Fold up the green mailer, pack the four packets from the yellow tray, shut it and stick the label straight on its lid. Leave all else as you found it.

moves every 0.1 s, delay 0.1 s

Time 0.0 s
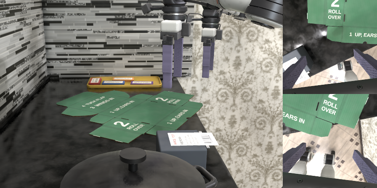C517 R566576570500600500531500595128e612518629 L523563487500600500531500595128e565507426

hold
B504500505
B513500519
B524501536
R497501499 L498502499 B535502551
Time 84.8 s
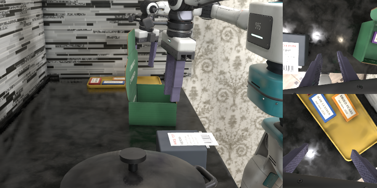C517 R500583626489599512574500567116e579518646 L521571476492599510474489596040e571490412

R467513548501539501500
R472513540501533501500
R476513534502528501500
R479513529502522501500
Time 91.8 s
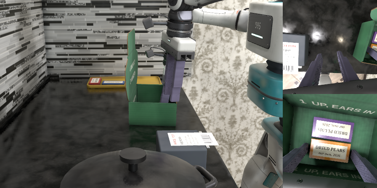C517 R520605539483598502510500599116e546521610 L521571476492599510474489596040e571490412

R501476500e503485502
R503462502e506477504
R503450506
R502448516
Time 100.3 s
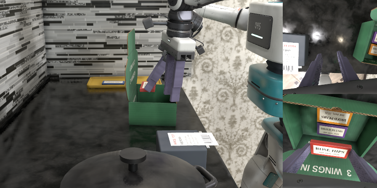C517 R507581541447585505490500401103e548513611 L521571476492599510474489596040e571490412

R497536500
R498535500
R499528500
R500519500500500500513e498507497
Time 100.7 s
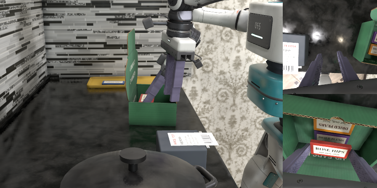C517 R506595541447585505490500401103e546521610 L521572476492599510474489596040e571490412

R500510500
hold
hold
hold
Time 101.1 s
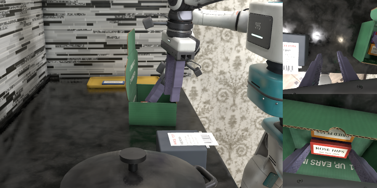C517 R506600541447585505490500401116e545523610 L521571476492599510474489596040e571490412

hold
hold
R500497500
R500492500
R502479500
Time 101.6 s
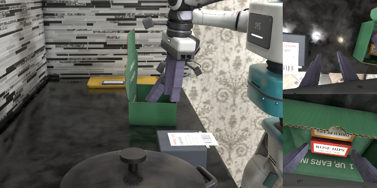C517 R506599541447585505490500401116e545523610 L521571476492599510474489596040e571490412

R504465502
R508456513
R512456529
R517472550e533487548
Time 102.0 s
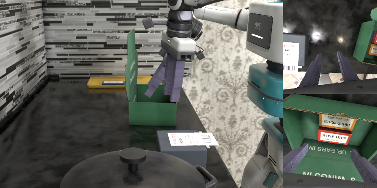C517 R508583545447585505490500401116e548516614 L521572476492599510474489596040e571490412

R520490565e547499562
R519500572e559510565
R515502574501500500500e569518561
R503502574e572521549
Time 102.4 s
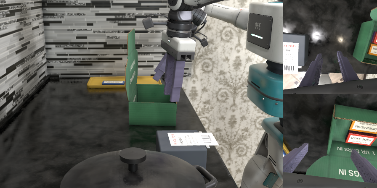C517 R516578573447585505490499400116e568515639 L521571477492599510474489596040e571490412

R492502572502498499500
R485502562507489493500
R482503550512478487500
R477504539515471484500
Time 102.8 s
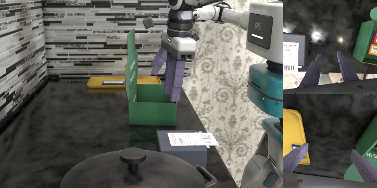C517 R513579602452588504503506400116e595523654 L521571477492599510474489596040e571490412

R472506534516469483500
R468507530517468483500
R466508526517468483500e455487477
R465509525517468483500e452488471
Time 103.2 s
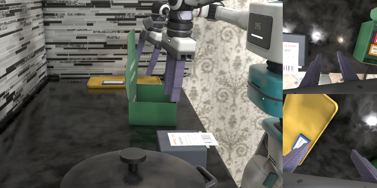C517 R501582616474596508551520416116e585521650 L521571476492599510474489596040e571490412

R465509525517468483500e453490466
R464509525517468484500
R464509525517469484500
R465512525517469484500
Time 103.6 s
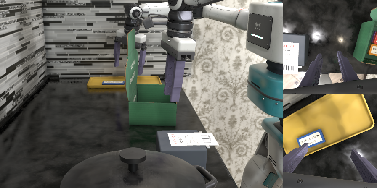C517 R485586627493597522588517455116e565517636 L521572476492599509474489596040e571490412

R466513523516469485500
R471512520513477489500
R476512516509486493500
R482510512506491496500
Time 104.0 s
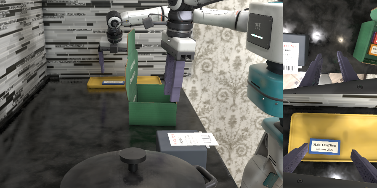C517 R473590636500593538599504490116e548522615 L521572476492599509474489596040e571490412

R490506506
hold
R499500501
hold
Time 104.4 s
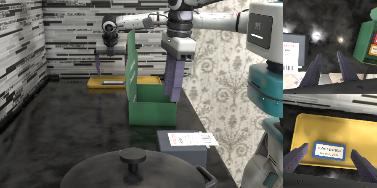C517 R469593639501591542600500498116e543527605 L521571476492599510474489596040e571490412

R499503500
R500512499
R501520498
R501520499
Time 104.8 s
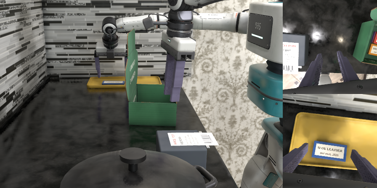C517 R469597639500591542600500498116e543528605 L521571476492599510474489596040e571490412

R500517500500500500497
R500512500
R500508499
hold
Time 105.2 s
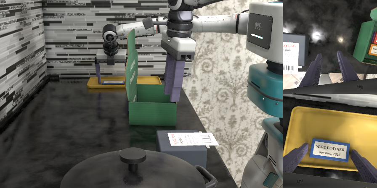C517 R469603639500591543600500498115e543532605 L521572476492599510474489596040e571490412

R500501500500500500497
hold
R500499500500500500497
hold
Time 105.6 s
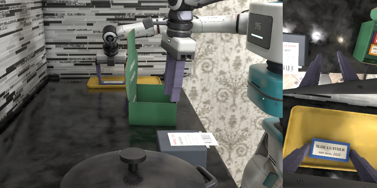C517 R469604639501590543600500498107e543533604 L521571476492599510474489596040e571490412

R500500500500500500497
hold
R500500500500500500497
hold
R501495500
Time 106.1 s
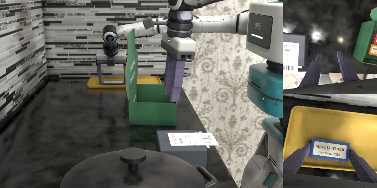C517 R469604639500590543600500498103e543532604 L521571476492599510474489596040e571490412

R504483498
R508473495500498500500
R513473492500493500500
R517477491500489500500
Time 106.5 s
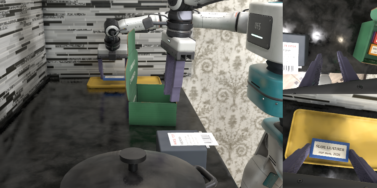C517 R471596637499590543600501501103e545527611 L521572476492599510474489596040e571490412

R519479490499488500500
R524482487499486499500
R532487483500483499500
R537491480500481499500
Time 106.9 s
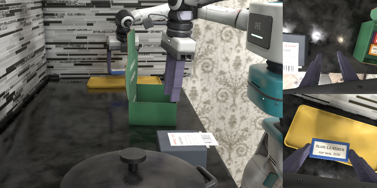C517 R481587632490590542598501521103e556517627 L521572476493599510474489596040e571490412

R542490476500478499500
R548489471500474499500e539493531
R550488463500471499500
R549489454500470499500
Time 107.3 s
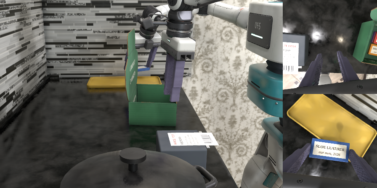C517 R500582621476590536584501555103e573514642 L521571476493599510474489596040e571490412

R541492444500470498500
R530495435500469498500
R521498428500468498500e484488487
R516501425500468498500e475485480
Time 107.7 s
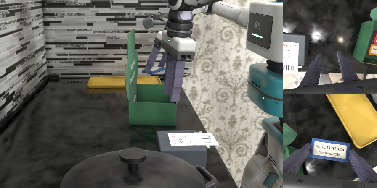C517 R516579595462590522550500586103e580513646 L521572476493599510474489596040e571489412

R511502425500471499500e467487472
R506503426499475499500e463487464
R504504429499483499500e460488455
R502504433e460489447
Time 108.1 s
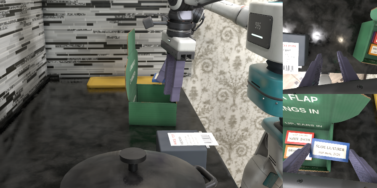C517 R520579564458590506513499599103e566507634 L521571476492599509474489596040e571489412

R502504442e466492447
R502503453
R501502470
R500501488
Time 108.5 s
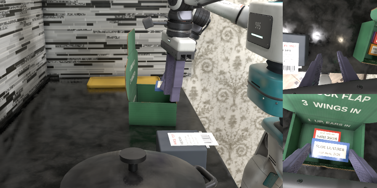C517 R521581541458591505510499599103e551503612 L521571476492599510474489596040e571489412

hold
hold
R500500500
hold
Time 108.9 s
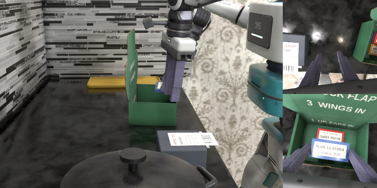C517 R521581539458591504510500599103e550503609 L521571476492599510474489596040e571489412

R500503500
R499515500
R498529500
R498536500
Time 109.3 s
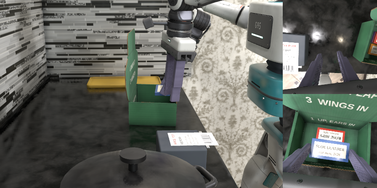C517 R520586539458591505510500599103e549504609 L521571476492599510474489596040e571489412

R499535500
R499527500
R500518500500500500513
R500509500
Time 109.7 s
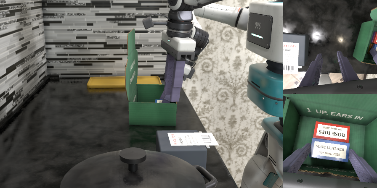C517 R520599539458591505510500599103e546512607 L521571476492599510474489596040e571489412

hold
hold
hold
hold
R500499500
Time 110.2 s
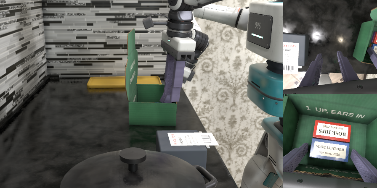C517 R520601539458591505510500599116e546514607 L521571476492599510474489596040e571489412

R500496500
R500492500
R501482500
R502472500e507480504
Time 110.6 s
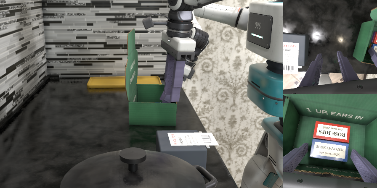C517 R520599539458591505510500599116e546513607 L521571476492599510474489596040e571489412

R503463500e509477505
R503459499e509480506
R502463500e509481505
R502471500500500500500
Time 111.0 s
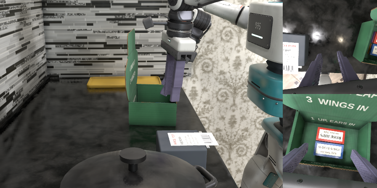C517 R521582539458591504510500599116e549504609 L521571476492599510474489596040e571490412

R501484500
R500495500
hold
hold
B498500500
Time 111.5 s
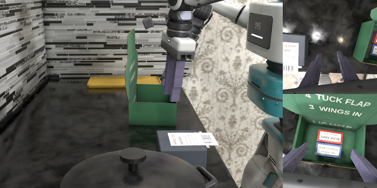C517 R521576539458591504510500599116e552500610 L521571476492599510474489596040e571490412

B489500500
B474500500
B460500500
B452500500
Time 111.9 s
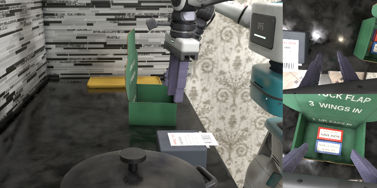C517 R526576539458591504510500599116e557500610 L525572476493599510474489596040e576490412

B453500500
B461500501
B476500501
hold
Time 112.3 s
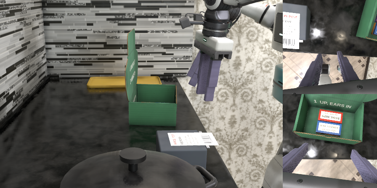C517 R547576539457590504510500599116e576500610 L546571477492599510474489596040e596490412

hold
hold
hold
hold
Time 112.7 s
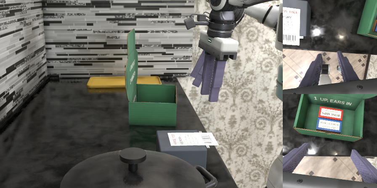C517 R548576539458591504510500600116e578500610 L547572476493599510474489596040e598490412

hold
hold
R502499519 L482499504504490498500
R504498540 L462499509508479496500
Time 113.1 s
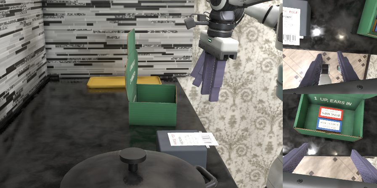C517 R548576539458591504510500600116e578500610 L548572476492599510474489596040e598490412

R504499556 L447499514511472494500
R505499563499502499500 L439499516513468493500e472512525
R505497563495512498500 L435498516514465493500
R501497559491523496460 L434498516514464494500
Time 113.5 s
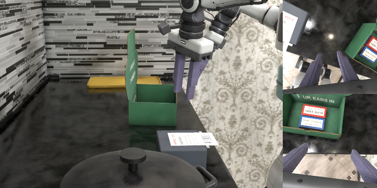C517 R550575561458591504511501599116e592505632 L527571482495597522438480576040e588494420

R485497549487531494460e532514527 L434499516513465494500
R466496537485535494460e514507511 L437499515513467494500
R453496523484536494460e494500496 L446499513511471496500
R447496513484536494460 L457499510509477497500
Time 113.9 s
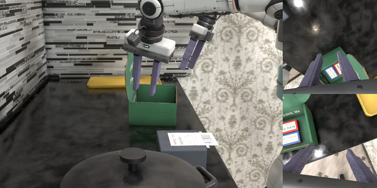C517 R544574583466594502551517584080e606511645 L499570489490592538407478530040e575504436

R445495509484536494500 L475498506505487499500
R445495509484537495500
R445494509484537495500 L499499500500499501500
R446495508485535495500
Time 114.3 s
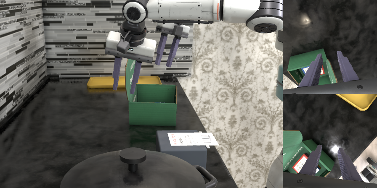C517 R520572589475597495589525539040e596511639 L487570492485589542402480508040e571511445

R452496506487531496500
R461497504489525497500
R478498502494514499500
R492499500498505501500 L500500500
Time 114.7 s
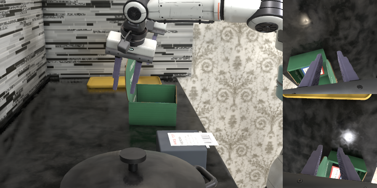C517 R500570592478597486597520489040e585512628 L487570492484589542402479507040e571510445

hold
hold
hold
hold
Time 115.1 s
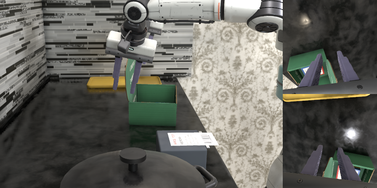C517 R498570592477596485597521484040e584513627 L487570492484589542402479507040e571510445

R499500499
hold
hold
hold
R498504488500498500500 L499504512500501500500
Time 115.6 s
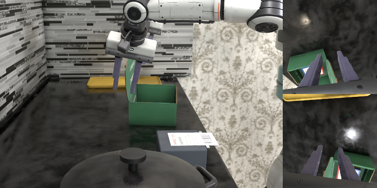C517 R498570592477596485597521484040e584513627 L487570492484589542402479507040e571510445

R496508478501497500490 L499508524500502500490
R496507476 L500507526
R498503481500500500460e493497490 L501502520500500500460
R499499489e497495494 L502500511
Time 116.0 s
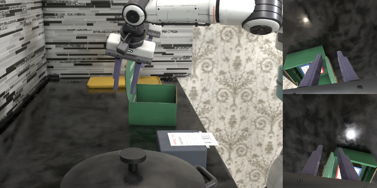C517 R496572585477596485597521487040e581513623 L487572500485589543403479509040e569512450

R500499495 L501500504
R505501499 L504500500
R509500499 L508500499
R511500498 L511500499
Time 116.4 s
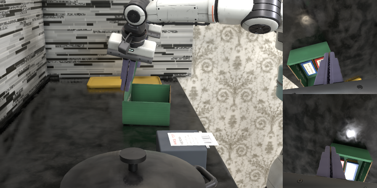C517 R497572582478596485597521487002e581512622 L488572503485589543403479509002e570511450

R510501499500501500500 L510500499500499500500
R509502499498508500500 L509501500501491499500
R509503498496517500500 L509502501503482499500e512480479
R512503495494526501500 L513503501505473499500
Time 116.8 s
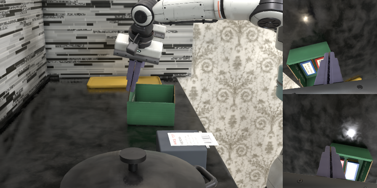C517 R501572581477596485596520481002e584511626 L492573502483589543402479503002e572507442

R514502493493533501500 L516502503507467499500e519470480
R514502490492537501500 L517502507507463498500
R513503489492538501500 L516503511508462498500
R510503489493534501500 L514503512507466498500
